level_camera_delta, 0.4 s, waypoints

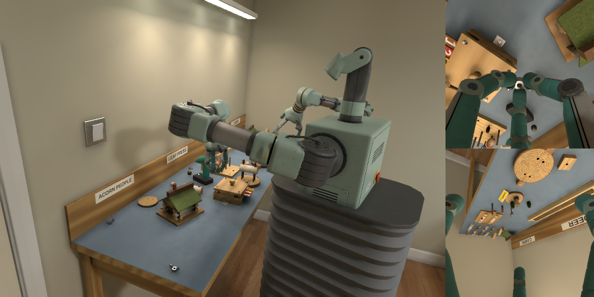R 346 348 1445, -20 79 58, -89 -40 22, 140, tips 0 -78 147, 67 39 147, -68 39 147. L -10 442 1064, -1 100 -1, -71 -1 -71, 11, tips 0 13 146, 12 -6 146, -12 -7 146. Base. Camera 597, 2 31 95, 100 -5 0

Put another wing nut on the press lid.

R500500500500500500501t500500500i499500500m500500501 L549516622501476500489t500499500i497501499m504502498 B500500500
